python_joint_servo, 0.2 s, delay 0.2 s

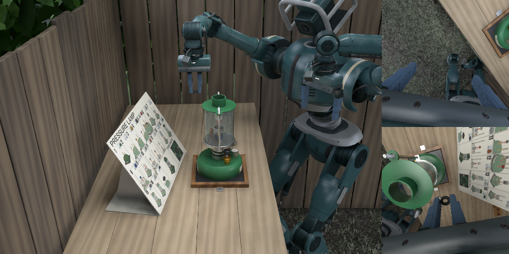R joints 123 21 -105 71 -60 98 -5, 510 -117 327, -1 0 -100, 80 -60 0, 19. L joints -8 126 37 119 -46 92 -135, 314 273 332, 0 0 -100, 0 -100 0, 110. Torso joints 351. Base. Camera 1272 1047 881, -48 -75 -45, -83 55 -4
right.servo_j([2.153, 0.374, -1.840, 1.247, -1.044, 1.712, -0.086])
right.gripper.move(0.019)
left.servo_j([-0.136, 2.197, 0.645, 2.082, -0.810, 1.614, -2.360])
left.gripper.move(0.110)
torso.move(0.351)
base.move(0.000, 0.000, 0.000)

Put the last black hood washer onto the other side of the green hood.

right.servo_j([2.164, 0.090, -1.803, 0.995, -0.979, 1.758, -0.031])
right.gripper.move(0.009)
